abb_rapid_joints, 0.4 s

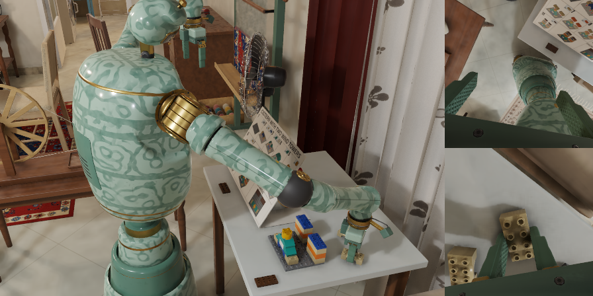R joints 55 51 -68 57 -128 79 41, 510 -477 18, -2 -1 -100, -86 -51 2, 31. L joints 130 55 -85 125 -106 133 -154, 352 225 484, 1 2 -100, 1 -100 -2, 110. Torso joints 333. Base. Camera -320 -1088 932, 45 75 -49, 85 -52 -1
T_ROB_R: MoveAbsJ [55.4,50.7,-68.2,56.7,-128.0,78.8,41.4], vmax, fine, tool0;
T_ROB_R: g_MoveTo 30.8;
T_ROB_L: MoveAbsJ [130.4,54.9,-84.5,124.6,-105.6,133.4,-153.9], vmax, fine, tool0;
T_ROB_L: g_MoveTo 110.0;
Set_torso [333.3];
Set_base [0.0,0.0,0.0];

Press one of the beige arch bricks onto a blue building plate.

T_ROB_R: MoveAbsJ [56.5,56.0,-68.2,66.6,-129.3,82.2,47.5], vmax, fine, tool0;
T_ROB_R: g_MoveTo 0.2;
Set_base [0.1,0.0,0.0];
